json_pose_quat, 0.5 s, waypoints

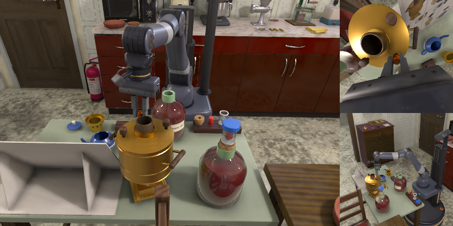R 598 -151 271, 7 -2 -100, -28 -96 0, 20. Base. Camera 1191 -65 672, -83 1 -56, 0 100 1
{"arm": {"position": [0.598, -0.151, 0.271], "rotation": [0.006, 0.989, -0.141, 0.038], "gripper": 0.020}, "base": [0.000, 0.000, 0.000]}

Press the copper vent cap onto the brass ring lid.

{"arm": {"gripper": 0.000}}
